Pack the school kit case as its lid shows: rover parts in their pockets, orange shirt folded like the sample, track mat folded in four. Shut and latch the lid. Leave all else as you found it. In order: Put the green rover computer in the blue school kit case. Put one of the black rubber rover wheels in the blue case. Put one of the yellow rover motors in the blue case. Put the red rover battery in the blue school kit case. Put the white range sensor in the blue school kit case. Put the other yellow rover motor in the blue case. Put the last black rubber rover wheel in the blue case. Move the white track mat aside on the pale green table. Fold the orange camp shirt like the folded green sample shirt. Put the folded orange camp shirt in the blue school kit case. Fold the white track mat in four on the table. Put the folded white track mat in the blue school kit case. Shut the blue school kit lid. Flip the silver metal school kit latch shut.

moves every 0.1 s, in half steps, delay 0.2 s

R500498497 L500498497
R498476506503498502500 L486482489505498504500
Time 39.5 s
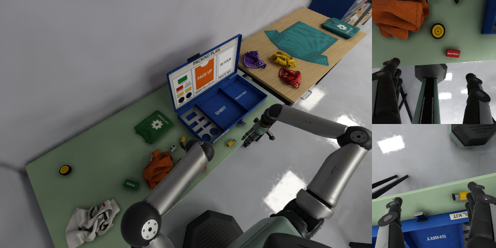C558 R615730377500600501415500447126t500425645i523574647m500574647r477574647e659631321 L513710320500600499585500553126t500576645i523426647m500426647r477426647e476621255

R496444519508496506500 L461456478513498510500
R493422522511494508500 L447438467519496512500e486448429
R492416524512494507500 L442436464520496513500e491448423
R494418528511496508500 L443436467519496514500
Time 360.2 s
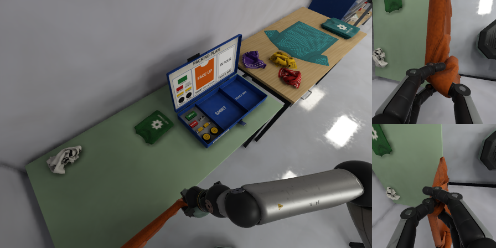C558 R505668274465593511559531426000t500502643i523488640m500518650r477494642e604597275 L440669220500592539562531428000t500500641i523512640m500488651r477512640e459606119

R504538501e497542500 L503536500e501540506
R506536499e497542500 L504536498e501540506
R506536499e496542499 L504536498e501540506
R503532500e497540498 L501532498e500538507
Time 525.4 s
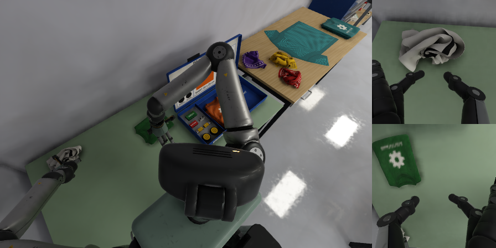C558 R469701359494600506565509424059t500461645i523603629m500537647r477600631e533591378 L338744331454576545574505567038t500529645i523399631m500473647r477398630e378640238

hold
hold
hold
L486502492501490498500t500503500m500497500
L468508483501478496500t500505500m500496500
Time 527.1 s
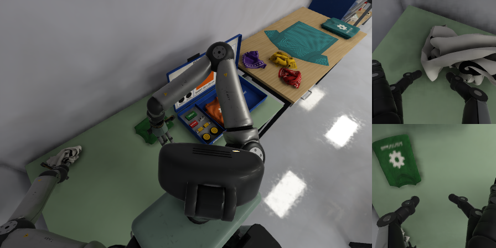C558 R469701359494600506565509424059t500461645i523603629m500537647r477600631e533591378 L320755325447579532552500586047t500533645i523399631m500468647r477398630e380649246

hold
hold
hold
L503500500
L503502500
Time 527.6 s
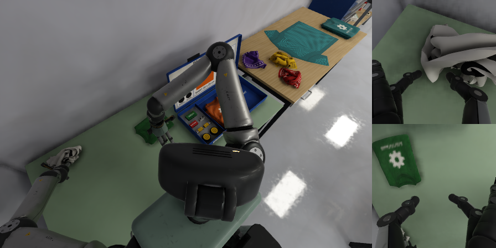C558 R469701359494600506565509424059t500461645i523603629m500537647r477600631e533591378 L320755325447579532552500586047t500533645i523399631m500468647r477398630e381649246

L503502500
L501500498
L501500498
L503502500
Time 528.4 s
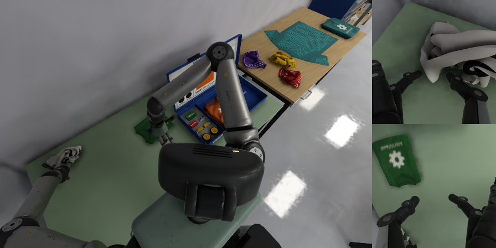C558 R469701359494600506565508424059t500461645i523603629m500537647r477600631e533591378 L320757325447579532552500586047t500533645i523399631m500468647r477398630e381650247

hold
L501498498
hold
hold
L503498500499498502500
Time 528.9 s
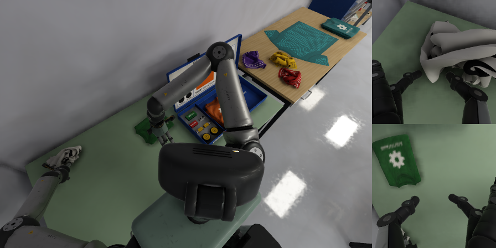C558 R469701359494600506565508424059t500461645i523603629m500537647r477600631e533591378 L320758325447579532552500586047t500533645i523399631m500468647r477398630e381651247

L502498501494496505500
L502498501488494509500
L500498503486494509500
L502500501486494509500
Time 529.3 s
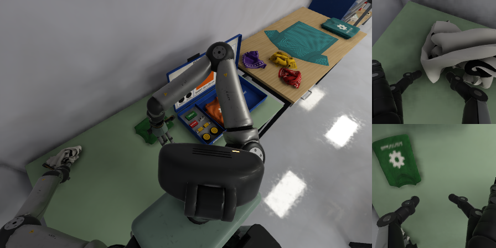C558 R469701359494600506565509424059t500461645i523603629m500537647r477600631e533591378 L320758325445578528550504586047t500533645i523399631m500468647r477398630e382651250

L504500498504502498500
Lt500501500
hold
L503498500
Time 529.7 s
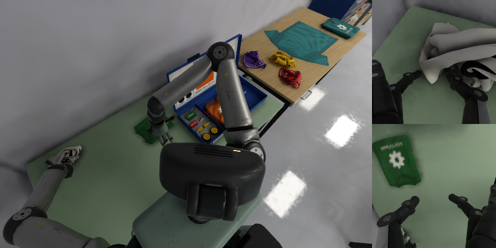C558 R469701360494600506565508424059t500461645i523603629m500537647r477600631e533591378 L320758325443578526549507587047t500533645i523399631m500468647r477398630e382651250

hold
hold
Lt500498500i500498498m500502500
L501498498498500499500i500499499m500505499
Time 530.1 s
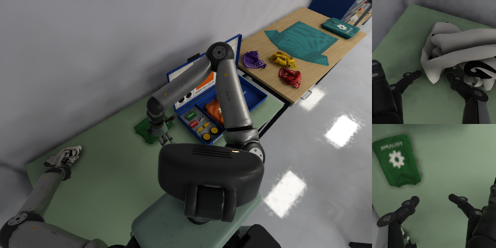C558 R469701359494600506565508424059t500461645i523603629m500537647r477600631e533591378 L320758325443578526549507587047t500533645i523399631m500468647r477398630e382651251

Lt500492498i500501501m500513497r500502501
Lt500485497i500504503m500521494r500505504
Lt500485497i500506505m500519495r500507506
L503498500t500502502i500503503m500493503r500502502
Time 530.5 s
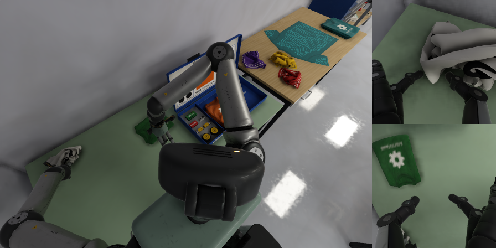C558 R469701359494600506565509424059t500461645i523603629m500537647r477600631e533591378 L320758325444578526549507587034t500529644i523400632m500477645r477401632e382651251

Li500494495r500492493
Li500495496
Lt500506501
Li500497497r500496496
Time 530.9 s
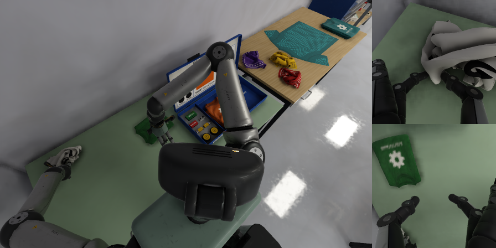C558 R469701359494600506565509424059t500461645i523603629m500537647r477600631e533591378 L320758325444578526549507587030t500524644i523402633m500477646r477403634e382651251

Lt500501500m500501500r500496496
Lt500499500m500503499r500497497
Lt500494499i500502502m500510498r500498498
Lt500489497i500506505m500516495r500501501
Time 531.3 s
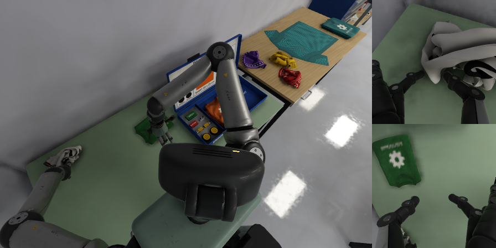C558 R469701359494600506565509424059t500461645i523603629m500537647r477600631e533591378 L320758325444578526549507587035t500527645i523399630m500474647r477402633e382651251

Lt500484495m500522492r500504503
Lt500486496i500506505r500505504
L503498500t500495500i500506505m500502501r500507505
Lt500500502i500507505m500496504r500507505
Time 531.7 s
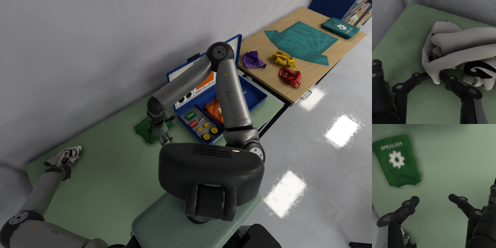C558 R469701359494600506565508424059t500461645i523603629m500537647r477600631e533591378 L320758325444579526549507587010t500518642i523403634m500490642r477404635e382651251

Lt500501502i500506504m500495504r500504503
Lt500499501i500503502m500499501r500501500
Lt500499501i500503501m500499501r500498499
L501498498t500497500i500502501m500503499r500497498
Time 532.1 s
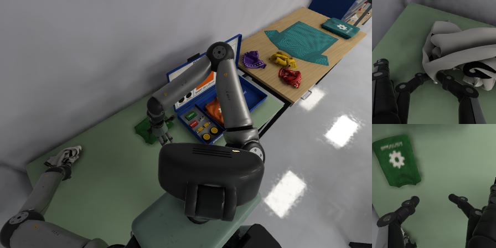C558 R469701359494600506565509424059t500461645i523603629m500537647r477600631e533591378 L320758325444578526549507587005t500514643i523411640m500491644r477411640e382651251

Li500503502m500504499r500497498
Lt500496499i500505503m500505499r500499499
Lt500496499m500504499
Li500503501m500505499r500502501
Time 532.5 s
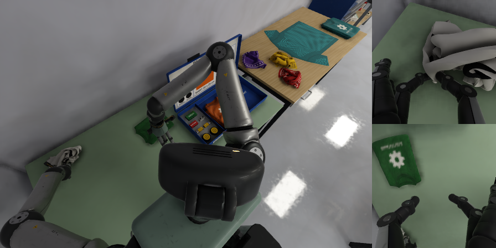C558 R469701359494600506565509424059t500461645i523603629m500537647r477600631e533591378 L320758325444578526549507587002t500512643i523413641m500492644r477410639e382651251

Lt500496499i500502501r500504502
Lt500496499i500503501r500505503
L503500500t500495499i500503501m500506498r500505503
L503500500i500503501r500505502
Lt500494498i500502501m500508497r500503502
Lt500492497m500511495r500504502
Lt500490496m500514493r500504502
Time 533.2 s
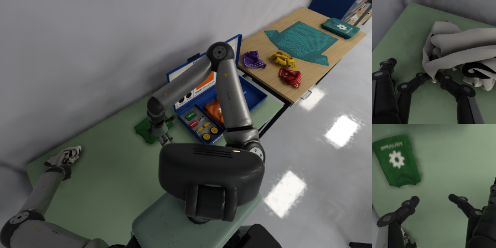C558 R469701359494600506565509424059t500461645i523603629m500537647r477600631e533591378 L320758325443578526549507587000t500510644i523421645m500493645r477415642e382652251

Lt500489495m500516492r500503501
Lt500488494m500518490r500504502
Lt500487494m500520490r500505502
hold
Lr500505503
Lt500486494r500506503
hold
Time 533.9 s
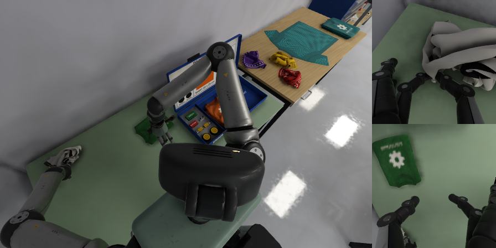C558 R469701359494600506565509424059t500461645i523603629m500537647r477600631e533591378 L320758325443578525549507587000t500510644i523422645m500493645r477417643e382652251

Lr500504502
Lr500505502
Lt500486493
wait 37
Lm500520489
hold
hold
hold
hold
hold
hold
hold
hold
hold
hold
R500498507496500505500t500501500m500499500r500502498 L507478500504500498500
R499496514494500508500t500505500m500495500 L513456500505502496500
R500496517494500511500 L514444501505502496500t500488495m500517492
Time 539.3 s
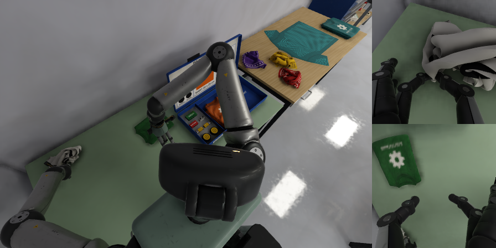C558 R469701360493600505565509424059t500461645i523603629m500537647r477600631e534592379 L321757325444579526549507587000t500510644i523422645m500493645r477420644e382650250

R501496516493500512500t500505500m500495500 L514444501505502496500t500493497i500501500m500510496
R501496516492498511500t500505500m500495500r500503497 L514444501504502495500t500495498m500508497
R498496516493498510500t500505500m500495500 L514446501504502495500t500494498
R497498518493500510500t500502500 L523438503507502498500
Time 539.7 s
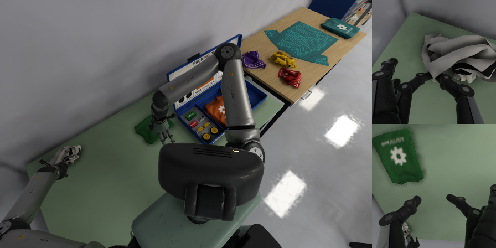C558 R468700364485599500565510424048t500466645i523603629m500532647r477599632e543594382 L323745325447579529551502586000t500510644i523423645m500493645r477422645e379643244

R497498518492500511500t500508498i500497503m500488497r500502499 L532430501508502499500
R498496516493500512500t500502500i500500501m500499500r500504497 L536426499508502499500
R501496516494500511500e530526513 L537424501508502499500t500492496i500499500m500511495
R498496516493500510500e529532515 L536426502507502500500t500490496m500514494
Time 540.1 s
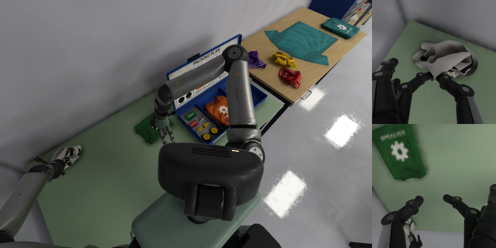C558 R467700368477597494564511424034t500472644i523602630m500523645r477601631e550598384 L329731326448578535552497585000t500510645i523423645m500493645r477422645e377635235

R498498516493500510500i500501499e529530512 L534428501507504500500t500489495m500516493
R497498518492498511500 L534426501508504499500t500487494m500518491
R497496518493498512500r500502498 L534426501508502499500t500489495m500516493
R498496516494500511500 L536426502510502500500t500490496i500501500m500513494
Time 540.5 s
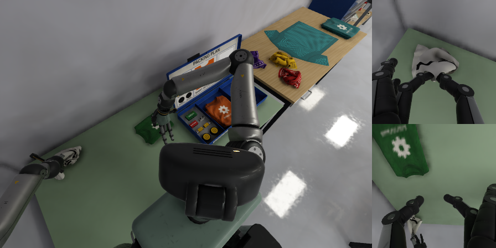C558 R466699372470595489564511424040t500470645i523601631m500527647r477601631e557604387 L337715326449576540554491584000t500510645i523422645m500493645r477422645e377629226

R499496514493500510500 L536428502509504502500t500489495m500516493
R498496516493500510500 L536430502508504503500t500493497m500509496r500501501e502472487
R498498516494500511500 L535430504508502503500e504474488
R498498516492500511500 L535432507508502503500e503480492
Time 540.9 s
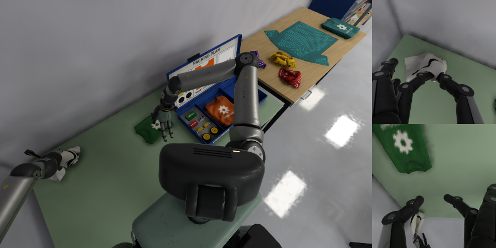C558 R465698375463591484563512423040t500470645i523601630m500528647r477601631e563607387 L344699327449573547556486582000t500510645i523423645m500493646r477422645e378624220

R498496516492500511500 L535434507508504506500
R497496518494500511500 L535430507508504506500
R498498516494500511500 L535432504509502504500r500499499
R496496515493498510500 L535432504509502504500
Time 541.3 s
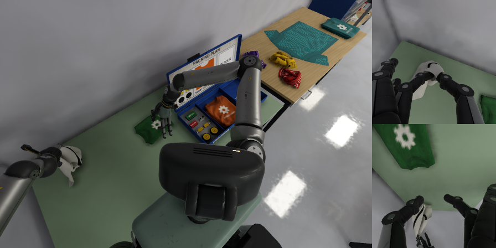C558 R464698379456587479562513423040t500470645i523601630m500528647r477601631e568611388 L352684329448568552558484579000t500510645i523423645m500493646r477423646e379620217

R498496516493498510500 L536432505508504506500
R498498516492500511500 L535432507508504506500
R498498516492500511500 L535432507508504506500i500499500
R498496516494500511500 L536432505506504505500e506470505
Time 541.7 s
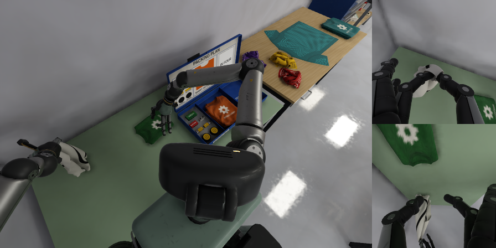C558 R463698383449582474562513423040t500470645i523601630m500528647r477601631e571614388 L359669330447562558561480577000t500510645i523423645m500493646r477422645e380616215

R498496516494500511500 L535432504506502505500e507466508
R496496515492500511500 L532430504510502507500e507470510
R496498515493500510500 L529432505508502509500
R498498516494500511500 L526432505506502512500
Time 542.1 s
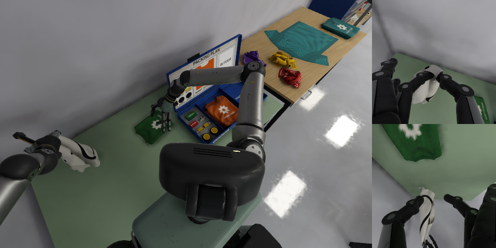C558 R462697387443576469561514422040t500470645i523601630m500528647r477601631e574618388 L366654332446556563564479574000t500510645i523422645m500493646r477422645e381609216

R497496518493500512500 L525434504506502512500
R496498515493498510500 L525432504507502510500
R496496515493498510500 L528432503506502509500
R496496515493500510500 L528432503504502511500e513460512
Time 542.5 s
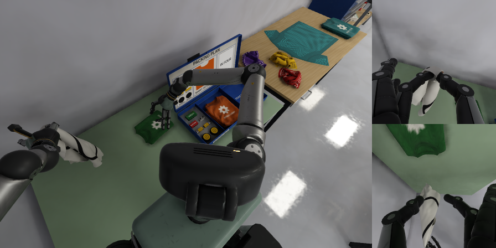C558 R461697391438570465560515422040t500470645i523601630m500528647r477601631e575621388 L372639333442548566567480572000t500510645i523422645m500493646r477422645e383604218

R498498516493500512500 L528432503506502512500e521450506
R496496515493500512500 L528432503507502510500e525448504
R498498513493500510500 L525436504507502510500e526450502
R498498509 L514460501e516468502
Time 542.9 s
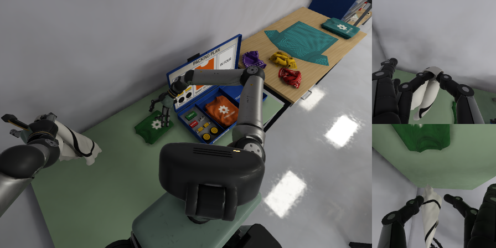C558 R460696394432563461560515421040t500470645i523601630m500528647r477601631e576624389 L377624335440540569569483570000t500510645i523422645m500493646r477422645e387593219

hold
hold
R500498497
hold
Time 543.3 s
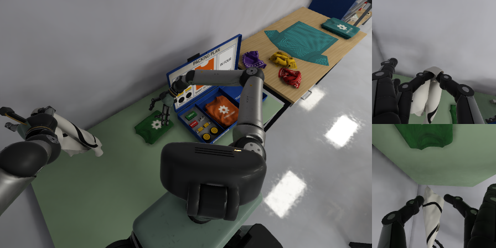C558 R459696396431560460559515421040t500470645i523601630m500528647r477601631e575625389 L379619335439537570570484570000t500510645i523422645m500493646r477422645e390589219

hold
L504498495
L504498495
hold
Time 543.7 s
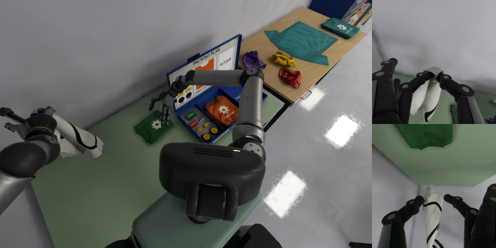C558 R459696396431560460559515421040t500470645i523601630m500528647r477601631e575625389 L379619335439537570570483569000t500510645i523422645m500493646r477422645e389589219

hold
hold
hold
hold
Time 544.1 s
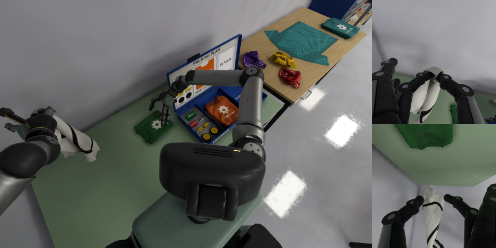C558 R459696396431560460559515421040t500470645i523601630m500528647r477601631e575625389 L379619335439537570570483569000t500510645i523422645m500493646r477422645e389589219

hold
B496500500
B484499501
B469497502
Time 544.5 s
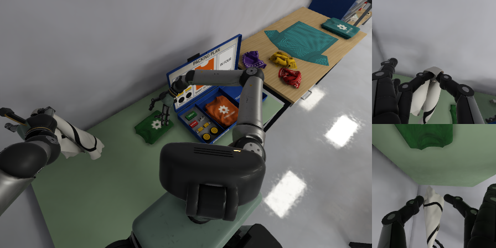C558 R459696396431560460559515421040t500470645i523601630m500528647r477601631e576625388 L379619335439538570570483570000t500510645i523422645m500493646r477422645e390589218

B456496502
B448496503
B445496503
B447496503
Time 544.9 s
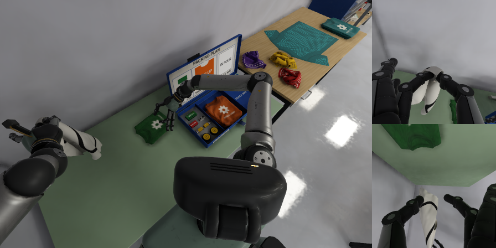C558 R472696382431560459560515421040t500470645i523601630m500528647r477601631e588624376 L392619321439537570570483570000t500510645i523422645m500493646r477422645e403589204

B454496502
B466497502
B480498501
hold
